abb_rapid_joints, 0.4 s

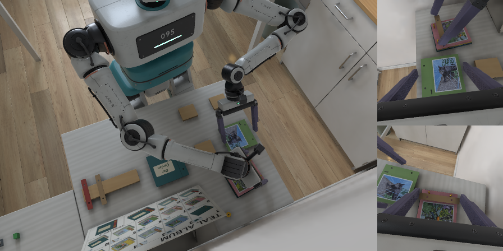R joints 66 0 -60 48 -104 71 -48, 586 101 57, 4 54 -84, 100 -7 0, 115. L joints 70 48 -97 131 -149 75 82, 446 140 45, 56 -10 -82, -17 -98 0, 128. Torso joints 338. Base. Camera 681 -284 1024, -34 25 -90, 54 84 3
T_ROB_R: MoveAbsJ [66.0,-0.3,-60.2,48.3,-103.6,70.8,-48.4], vmax, fine, tool0;
T_ROB_R: g_MoveTo 114.9;
T_ROB_L: MoveAbsJ [69.8,48.3,-96.8,130.8,-149.5,75.5,81.8], vmax, fine, tool0;
T_ROB_L: g_MoveTo 128.0;
Set_torso [338.3];
Set_base [0.0,0.0,0.0];

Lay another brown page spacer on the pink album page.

T_ROB_R: MoveAbsJ [66.5,-3.0,-60.4,44.3,-103.6,69.8,-49.5], vmax, fine, tool0;
T_ROB_R: g_MoveTo 105.9;
T_ROB_L: MoveAbsJ [68.4,48.0,-97.4,129.9,-151.3,74.7,82.1], vmax, fine, tool0;
